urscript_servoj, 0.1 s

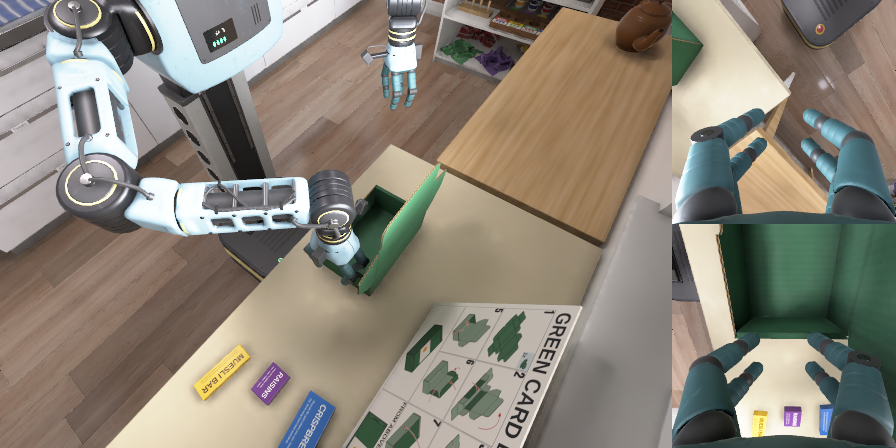R joints 69 39 -80 85 74 -85 43, 521 -193 834, -1 0 -100, 100 3 -1, 49, tips 18 -33 131, 19 32 131, -19 32 131, -19 -32 131. L joints 110 74 -122 133 82 -69 19, 373 240 894, 10 -9 -99, -76 63 -13, 39, tips 19 28 131, 19 -28 131, -19 -27 131, -19 28 131. Torso joints 680. Base. Camera 718 -396 1443, -36 39 -85, 78 62 -5
servoj([1.2023, 0.6864, -1.3974, 1.4836, 1.2962, -1.4855, 0.7531]) # right
rq_move(143) # right
set_thumb([0.018, -0.033, 0.131]) # right
set_index([0.019, 0.032, 0.131]) # right
set_middle([-0.019, 0.032, 0.131]) # right
set_ring([-0.019, -0.032, 0.131]) # right
servoj([1.9123, 1.2970, -2.1366, 2.3221, 1.4320, -1.2075, 0.3330]) # left
rq_move(165) # left
set_thumb([0.019, 0.028, 0.131]) # left
set_index([0.019, -0.028, 0.131]) # left
set_middle([-0.019, -0.027, 0.131]) # left
set_ring([-0.019, 0.028, 0.131]) # left
set_torso([0.680])
set_base([0.000, 0.000, 0.0000])

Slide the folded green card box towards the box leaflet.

servoj([1.1782, 0.6723, -1.4040, 1.4549, 1.2786, -1.4527, 0.7497]) # right
rq_move(142) # right
set_middle([-0.019, 0.033, 0.131]) # right
servoj([1.9115, 1.2950, -2.1365, 2.3194, 1.4336, -1.2062, 0.3317]) # left
set_middle([-0.019, -0.028, 0.131]) # left
